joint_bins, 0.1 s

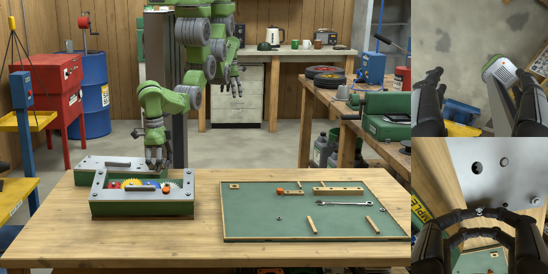R joints 94 -28 72 67 131 143 -59, 84 -558 933, 12 0 -99, -1 100 0, 8, tips 18 -11 129, 18 12 130, -18 6 128, -18 -6 127. L joints 92 -53 82 87 69 -159 108, 69 468 978, 0 0 -100, 66 -76 0, 126, tips 18 74 147, 18 -74 147, -18 -74 147, -18 74 147. Torso joints 769. Base. Camera 633 -1850 1498, -28 91 -31, 96 29 0

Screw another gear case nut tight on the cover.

127 130 121 136 129 124 174 0 128 127 128 128 129 128 128 129 129 128 127 128 128 127 129 128 128 128 128 255 128 128 128 128 128 128 128 128 128 128 128 128 127 128 128 128
